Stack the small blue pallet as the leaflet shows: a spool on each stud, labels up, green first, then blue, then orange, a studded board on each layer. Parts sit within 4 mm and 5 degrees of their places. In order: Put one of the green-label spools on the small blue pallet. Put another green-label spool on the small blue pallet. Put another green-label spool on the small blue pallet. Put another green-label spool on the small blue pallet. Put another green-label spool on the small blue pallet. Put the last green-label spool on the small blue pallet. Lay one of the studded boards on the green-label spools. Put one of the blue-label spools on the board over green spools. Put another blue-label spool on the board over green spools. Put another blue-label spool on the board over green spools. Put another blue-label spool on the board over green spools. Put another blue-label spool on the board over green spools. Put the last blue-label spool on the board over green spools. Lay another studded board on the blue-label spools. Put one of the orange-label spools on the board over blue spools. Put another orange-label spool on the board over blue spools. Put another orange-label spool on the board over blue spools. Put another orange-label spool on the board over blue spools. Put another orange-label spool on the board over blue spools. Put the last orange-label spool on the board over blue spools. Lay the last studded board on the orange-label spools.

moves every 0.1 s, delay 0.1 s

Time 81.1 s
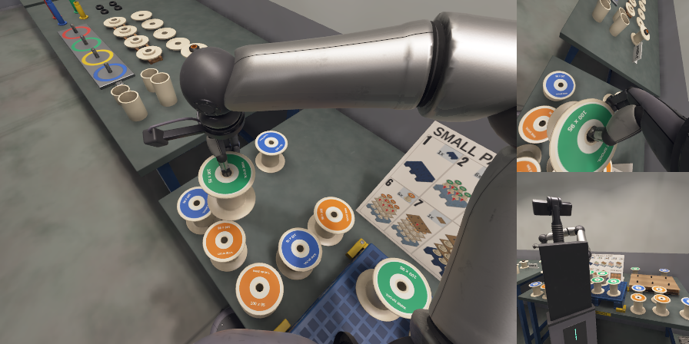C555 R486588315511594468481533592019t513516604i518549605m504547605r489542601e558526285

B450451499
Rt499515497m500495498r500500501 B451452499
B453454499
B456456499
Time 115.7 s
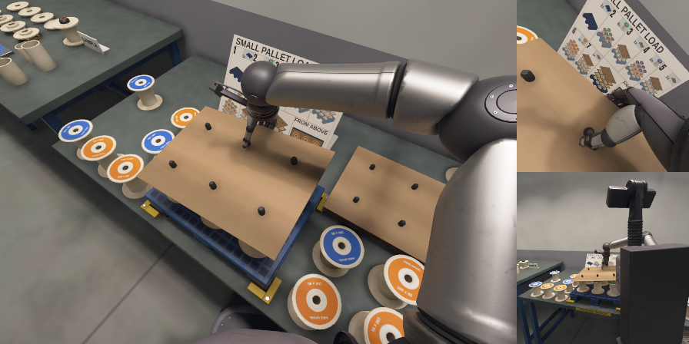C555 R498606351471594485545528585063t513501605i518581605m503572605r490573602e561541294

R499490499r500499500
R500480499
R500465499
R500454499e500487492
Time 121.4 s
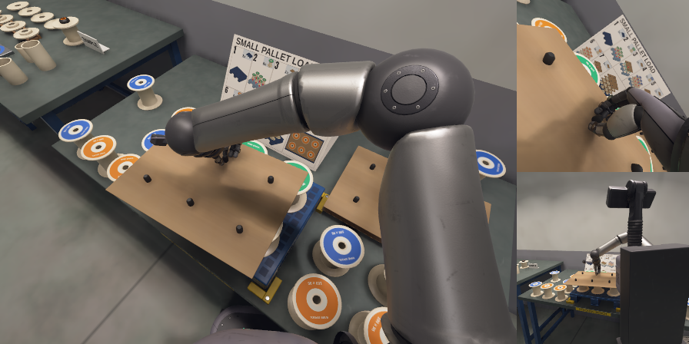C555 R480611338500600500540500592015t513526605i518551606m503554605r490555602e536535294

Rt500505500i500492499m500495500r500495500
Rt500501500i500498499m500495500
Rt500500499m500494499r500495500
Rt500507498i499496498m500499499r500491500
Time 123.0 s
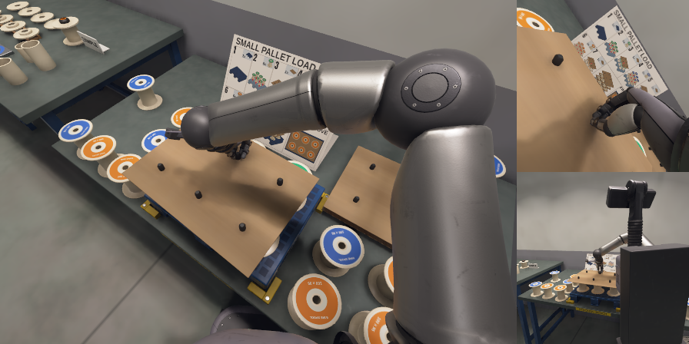C555 R488611342500600500544500590001t514532604i517541604m503550605r490541602e541535294

R514499506500503500500
R512499505t501509497m501499500r500501500
R510499504501502499500
R507499502t500499501i500500501m500501502
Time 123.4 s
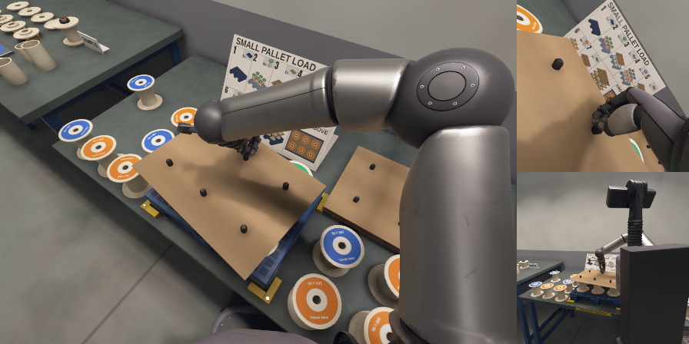C555 R493611344500600500547500588000t513535603i518543604m504545603r490542602e544534294

R504499501t500500502i500499501m500498502
hold
Rt500501500i500499500m500499500
Rt501507497i499494498m500498498
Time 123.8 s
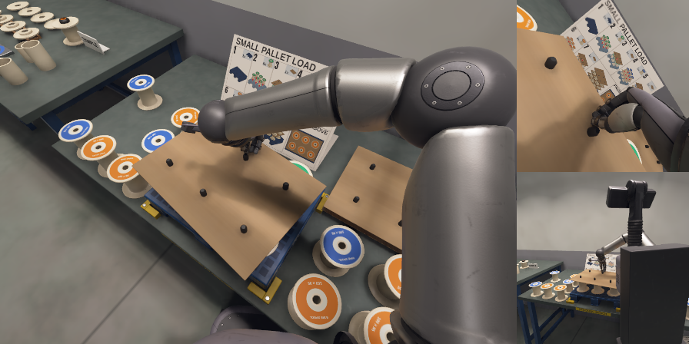C555 R494611345500600500548499588000t513534605i518543606m504544606r490542602e545534294

Rt501513495i499492497m500496498
Ri499492497
Rt501504499i500496499m500499500
R500498501t501499500i501500500m500503501r499503501
R502494503t500481503i501518503m499517504r498515504
R503489505t500462501i502539501m499540502r499541502
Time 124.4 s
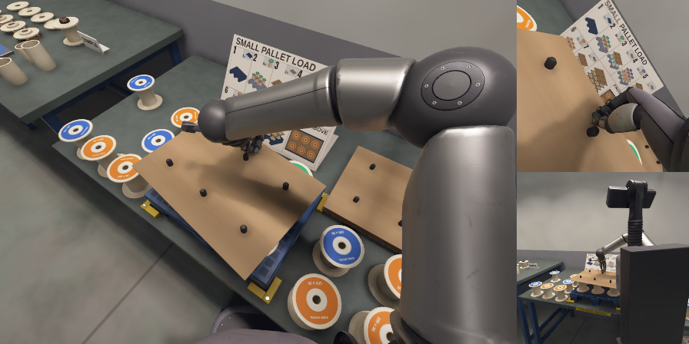C555 R494611345500600500548499588000t512535604i518544606m504544605r489544603e545534294

R503483506499501502500t501455497i500540498m500540499r499543498
R503481504497502504500t501461493i498526496r501531496
R504482502495504506500t500479494i498516495m501515496
R506487500494506508500t500494498i499508497r501506498
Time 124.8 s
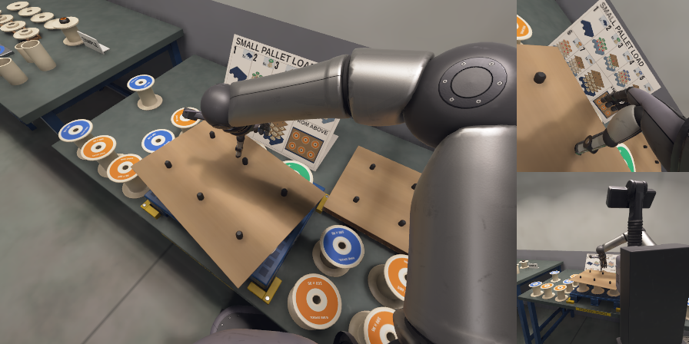C555 R495605347497600498549503587081t513488602i518585605m503586606r489588603e547533293

R507493499493506509500
R507498499493506509500t500502501
R506502499494506508500
R504503499495505507500
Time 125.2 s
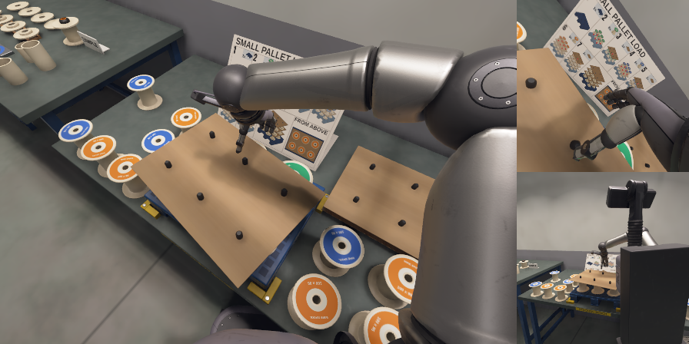C555 R498603347486599490555516582081t513487602i518591603m504591604r489592601e552533292

R502503499497503505500
R501501499498502503500
hold
R500500499
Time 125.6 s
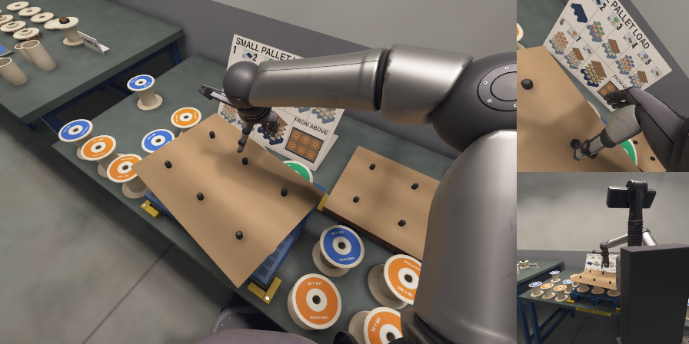C555 R498604347480597487557522579081t513487602i518591603m504591604r489592601e555535293

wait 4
R499500499
hold
hold
R499500495504500497500e500498499
R499500492508500494500
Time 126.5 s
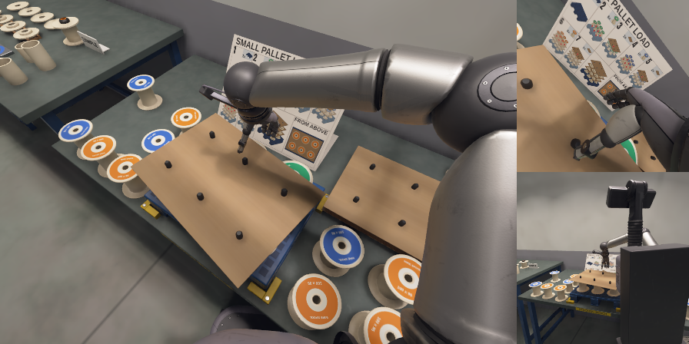C555 R499604346480597487557522579081t513487602i518591603m504591604r489592601e555535293

R498503491510500493500
R498507491509500493500
R499513493507500495500
R499516496506500496500
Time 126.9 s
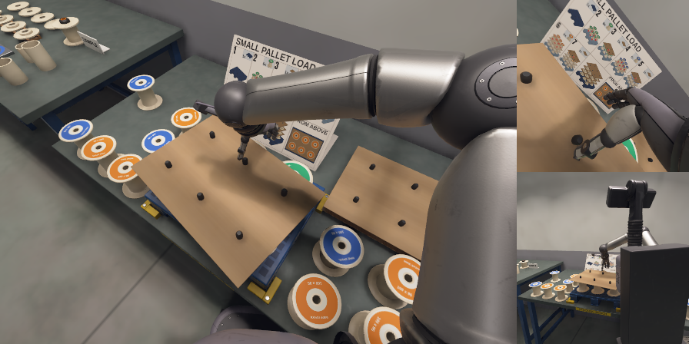C555 R499606344488599498558509581081t513487602i518591603m504591604r489592601e553533292

R500515499
R500512500
R501508502
R502504504
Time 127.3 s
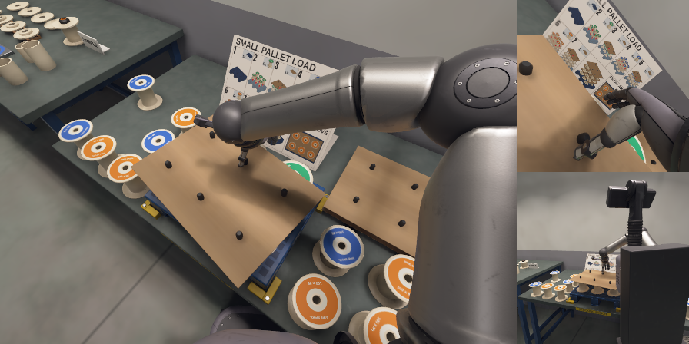C555 R499611344490600502558504581081t513487602i518591603m504591604r489592601e550533292

R503501507498500501500
R504501509497500502500
R505502511495500504500
R505503512493500505500
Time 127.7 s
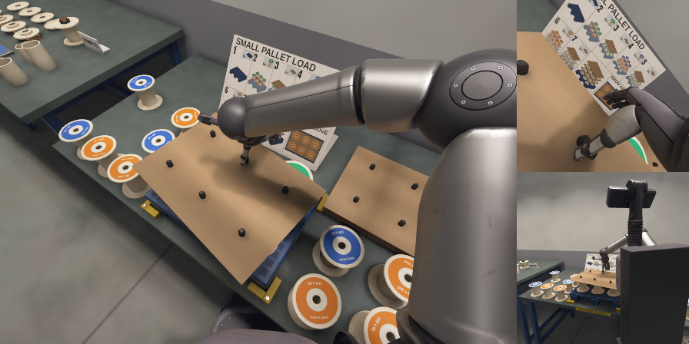C555 R500612346489599500558507581081t513486602i518591603m504591604r489592601e551534293

R506504512492500505500
R506504511493500505500t500502501e511514505
R504503509494500505500
R503502506495500504500
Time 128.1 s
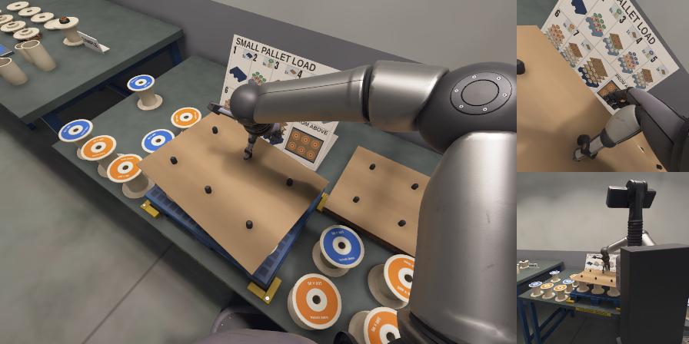C555 R502614350483598490557518580081t513486602i518591603m504591604r489592601e554538295

R500500502t500503501
R497499497
R495499495
R495499495500500500500
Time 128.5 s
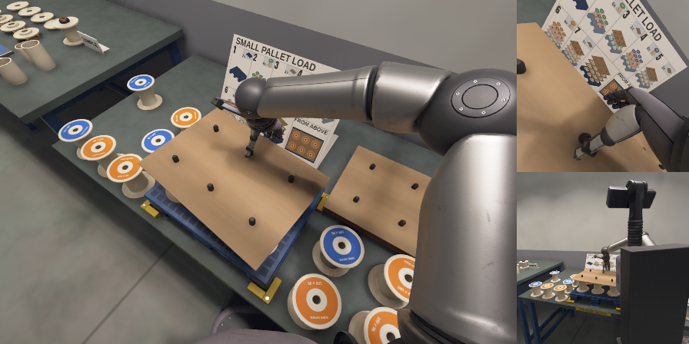C555 R502614351480597487557522579081t513488603i518591603m504591604r489592601e555540296

R497500497t500499499
hold
hold
Rt500499500
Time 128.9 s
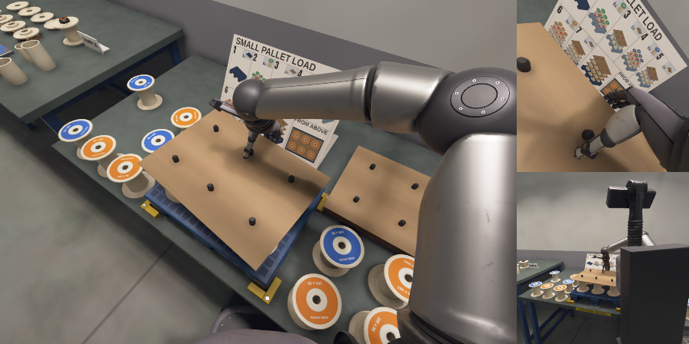C555 R501614350480597487557522579081t513488602i518591603m504591604r489592601e555540296

hold
Rt500502501i500497501m500497501r500495501
Rt500511502i500490502m500489501r500487501
Rt500512502i500490502
Ri500492501m500488500r500488500
Rt500502500i500488500m500487500r500489500
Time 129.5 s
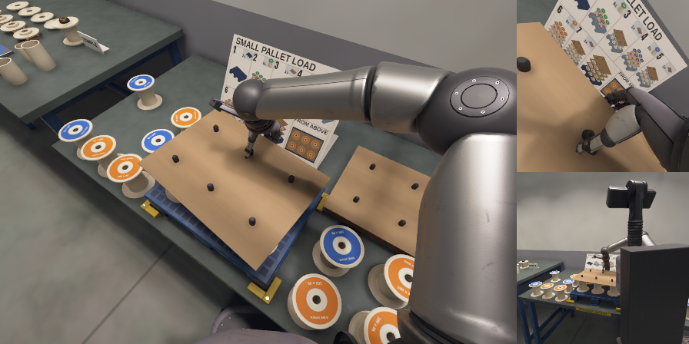C555 R501614350480597487557522579079t513493604i517585604m504585605r489583602e555540296

Rt500508501i500495501m500499500r500496500
Rt500521501i500491501m500500501
Rt501534499i500488501m500499500
Rt501534498i500483501m500496500r501496500
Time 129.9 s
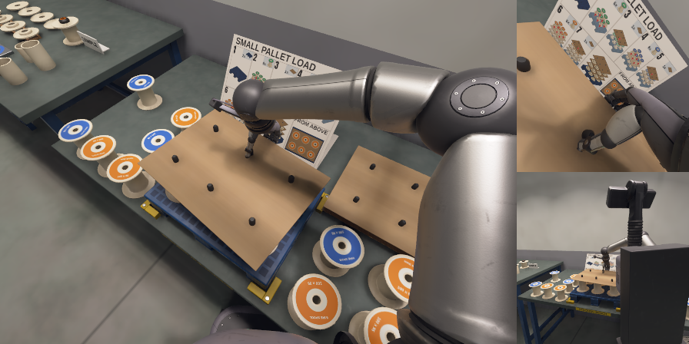C555 R501614350480597487557523579068t513497604i518579605m504576605r489575602e555540296

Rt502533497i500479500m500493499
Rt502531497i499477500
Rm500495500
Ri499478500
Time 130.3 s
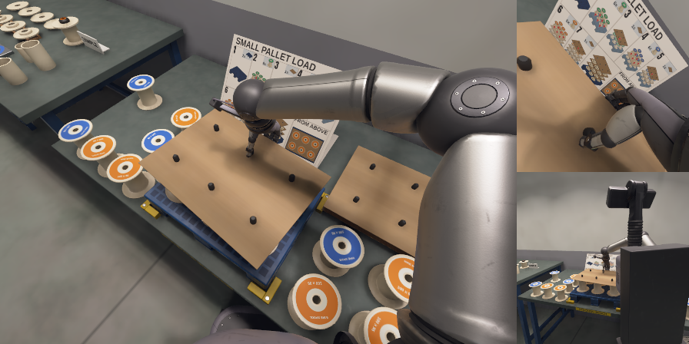C555 R501614350480597486557523579063t513501604i517580605m504573605r490576602e555540296

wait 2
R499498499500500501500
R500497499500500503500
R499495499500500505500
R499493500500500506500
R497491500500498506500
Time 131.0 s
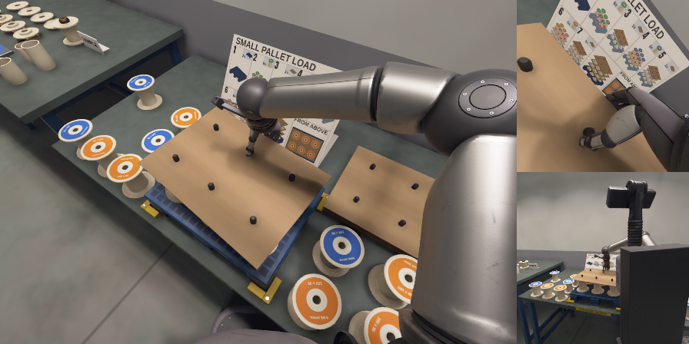C555 R501613350476596486555526579063t513501604i517580605m504573605r490575602e557540295

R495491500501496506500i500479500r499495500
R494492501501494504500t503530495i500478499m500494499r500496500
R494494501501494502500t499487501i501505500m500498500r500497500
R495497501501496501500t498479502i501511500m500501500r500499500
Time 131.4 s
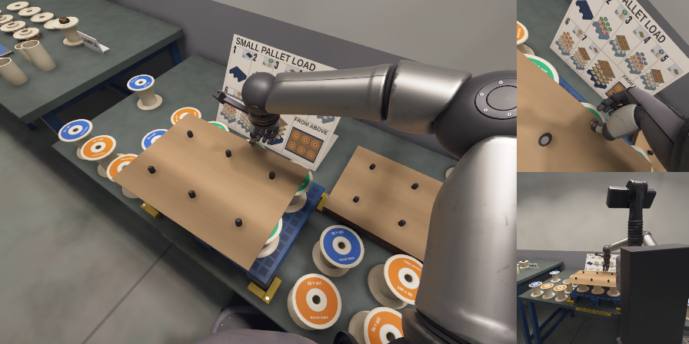C555 R499611350471594486550528582020t514531601i517558604m504568605r490570602e559540295

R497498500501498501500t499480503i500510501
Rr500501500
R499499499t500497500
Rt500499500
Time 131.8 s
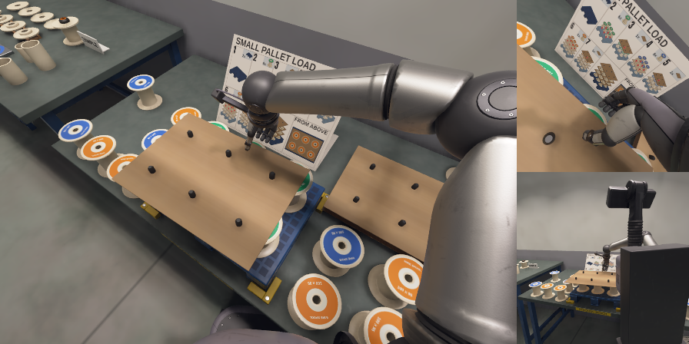C555 R498610351470594486547528584048t513509605i517570606m504570605r490570602e560540294

R498498499501500498500t500491500i500509500m500509500r500509500
R496495499503499496500t500483499i500517499m500517500r500514500
R489492499505498493500t500480497i500520497m500520499r500518499
R481489499507498491500
R474489499508498490500t500493498r500508499
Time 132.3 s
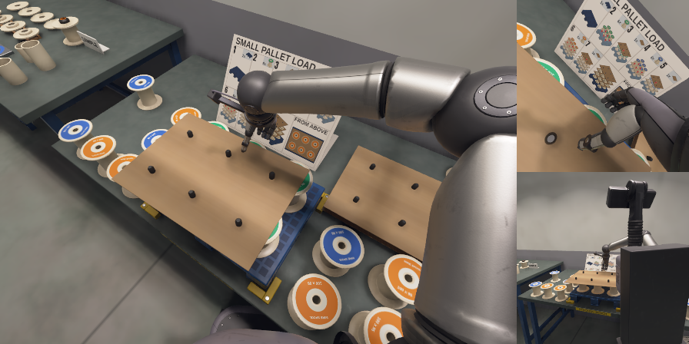C555 R498609351473595488547525585072t513498604i517582605m504582605r490581602e557538294

R471491498508498490500r500504499
R475497498507498491500
R481503499507499492500e475501502
R489509499505499495500
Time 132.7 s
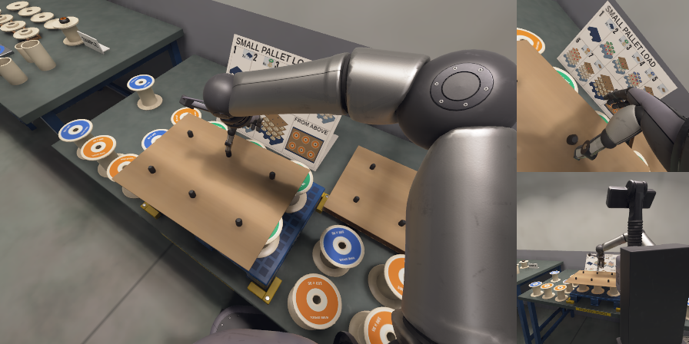C555 R489606351486599497547509588081t513487602i517591603m504591604r490592601e545535294

R495512499
R499512499
R500510500
R502507501
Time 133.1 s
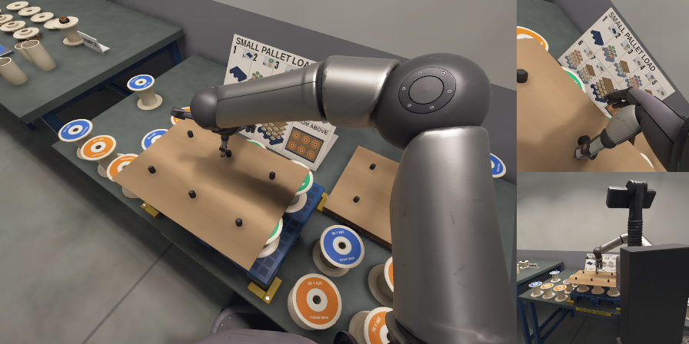C555 R486610351490600501547503588081t513487602i517591603m504591604r490592601e541536295

R503503503
R506501505499500500500
R508500508498500501500
R509501510496501502500
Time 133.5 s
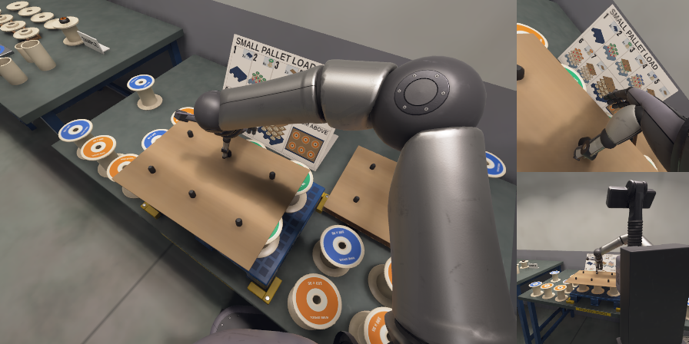C555 R487612352490600501546504589081t513487602i517591603m504591604r490592601e541537296

R510503511493500503500
R510504511492500504500
R510504510491500505500
R509503509492500505500
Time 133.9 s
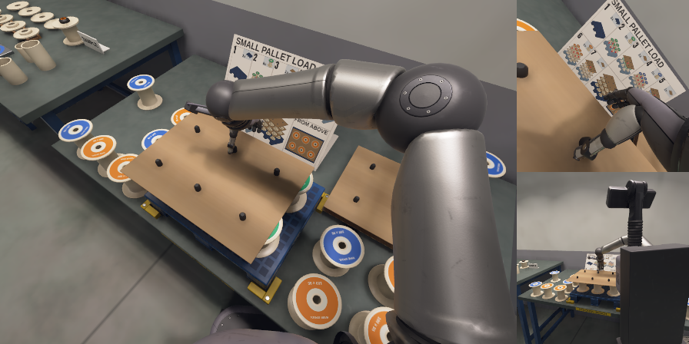C555 R491613355487599493546512588081t513487602i517591603m504591604r490592601e545540297

R507503507493500504500t500501501
R504501503
R500499497498500501500
R499498494
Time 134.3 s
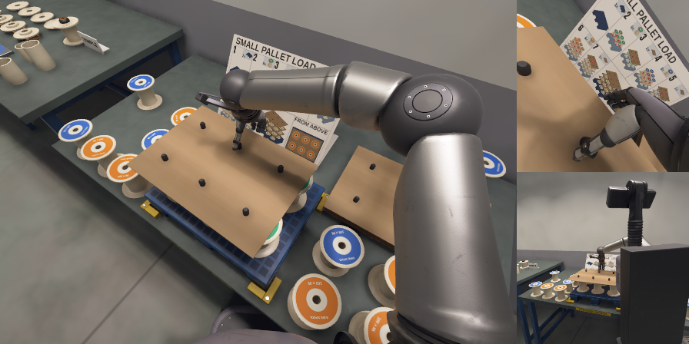C555 R493614358482597485546522586081t513486602i517591603m504591604r490592601e547543298

R498499494t499502501
R498500496
hold
Rt500499499
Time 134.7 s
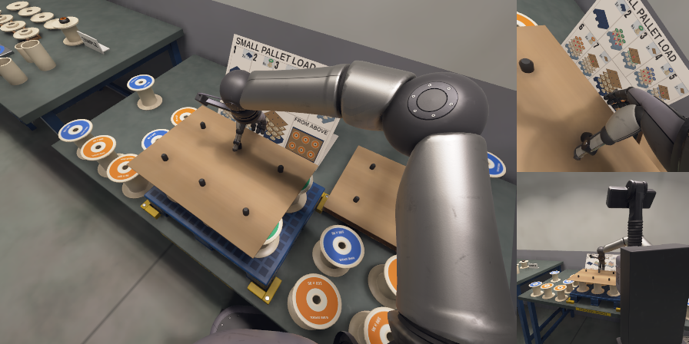C555 R493614356482597484546523586081t513488603i517591603m504591604r490592601e547543298

hold
hold
R499498497500501500500
R499498496500502500500
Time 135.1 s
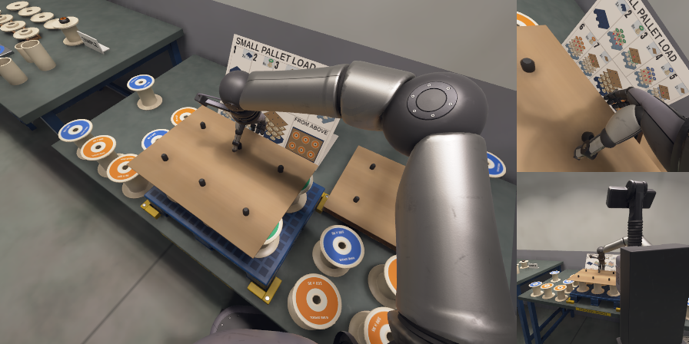C555 R492614356482597484546522586081t513487602i517591603m504591604r490592601e547543298

R499499497
R499501498
hold
hold
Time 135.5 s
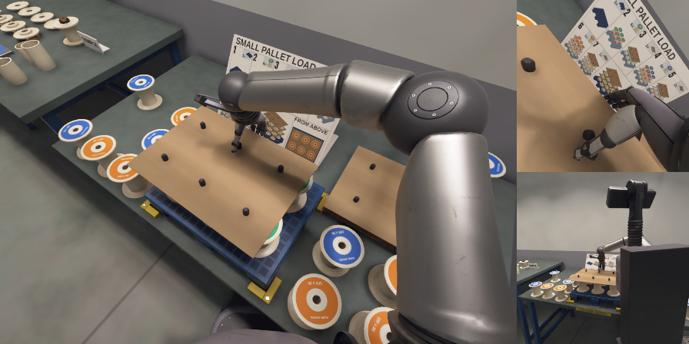C555 R492614355482597485547523585081t513487602i517591603m504591604r490592601e547542298

hold
Rt500503502i500497502m500496501r500497501
Rt500511503i500489503m500488501r500489501
Ri500489502r500489501
Rt500509501i500491501m500487500r500487500
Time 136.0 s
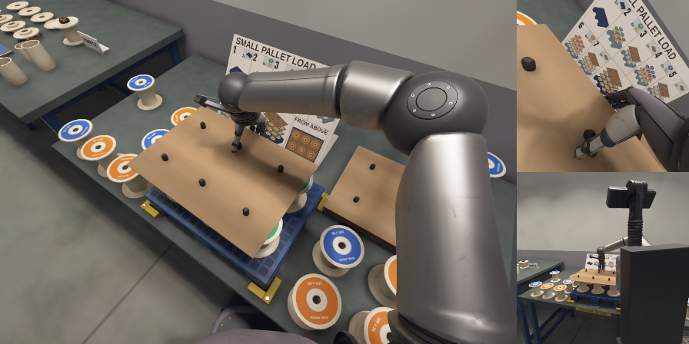C555 R492614355482597484547523585081t513490603i517588604m504587605r490588602e547542298

Rt500507500i500501500m500488500r500487500
Rt500513501i500494501m500499500r500496500
Rt500525501i500486502m500499500
Rt501534499i500479501m500497500
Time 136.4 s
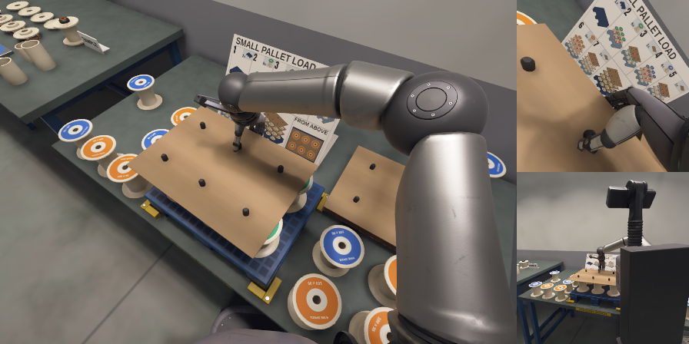C555 R492614355482597484547523585069t513497604i517583605m504574605r489575602e547542298

Rm500495500r500496500
Rt502533497i500476500m500492499r500493500
hold
hold
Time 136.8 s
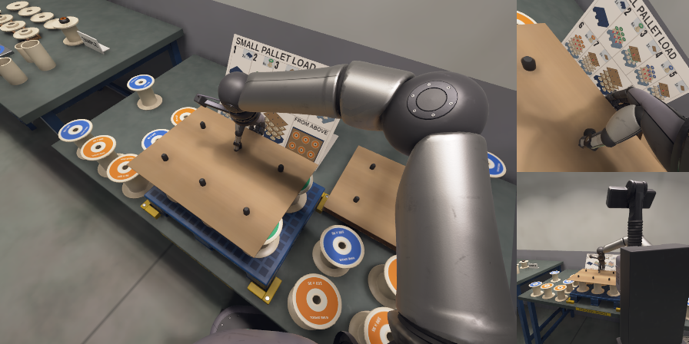C555 R492614355481597484547523585064t513500605i518581605m504573605r489576602e547542298

hold
R500498499500500501500
R500497499500501503500t501534496i499479500m500496500r500494500
R500495499499501505500
R500494499499501506500
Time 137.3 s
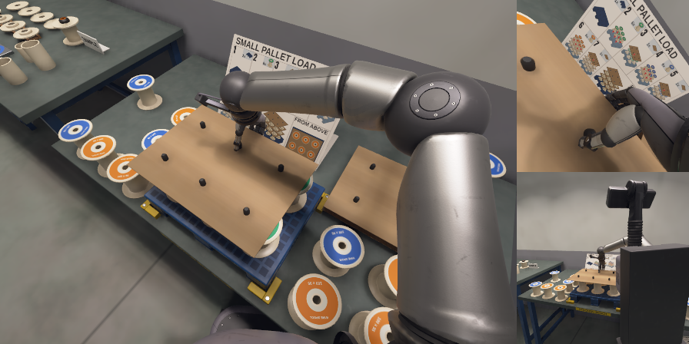C555 R492614355480597484547524585064t513500605i518580605m504572605r489575602e548542298

R500492499499501505500e511502499
R500491499499501504500
R500493499
hold
